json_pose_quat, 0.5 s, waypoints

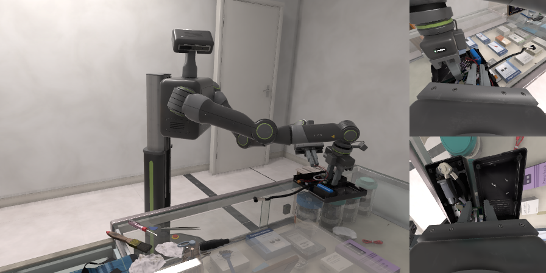R 713 -196 40, -9 18 -98, 51 -83 -20, 29. L 642 -183 93, 22 -86 -46, -98 -18 -13, 7. Camera 490 -1335 478, -24 93 -26, 96 26 4
{"right": {"position": [0.713, -0.196, 0.040], "rotation": [0.099, -0.958, -0.270, 0.020], "gripper": 0.029}, "left": {"position": [0.642, -0.183, 0.093], "rotation": [0.288, 0.633, -0.573, 0.433], "gripper": 0.007}}

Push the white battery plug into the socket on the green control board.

{"left": {"position": [0.643, -0.182, 0.093], "rotation": [0.289, 0.630, -0.573, 0.438], "gripper": 0.000}}
